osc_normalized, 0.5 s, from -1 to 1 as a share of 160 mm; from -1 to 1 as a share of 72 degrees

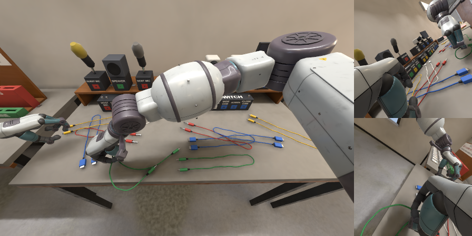R 452 246 49, -1 0 -100, -2 100 0, 0, tips 24 49 132, 28 62 134, 9 56 78. L 570 505 66, 31 -39 -86, -54 68 -50, 14, tips 24 -34 133, 26 -82 136, 8 -54 93. Base. Head 0 45. Camera 245 0 488, 71 0 -71, 0 -100 0

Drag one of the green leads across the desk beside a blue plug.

[-0.043, 0.151, -0.264, 0.000, 0.000, 0.000, 1.00, 0.000, 0.000, 0.000, 0.000, 0.000, 0.000, 0.000, 0.000, 0.000, 0.000, 0.000, 0.000, 0.000, 0.000, 0.000, 0.76, 0.000, 0.000, 0.000, 0.000, 0.000, 0.000, 0.000, 0.000, 0.000, 0.000, 0.000, 0.000, 0.000, 0.000]
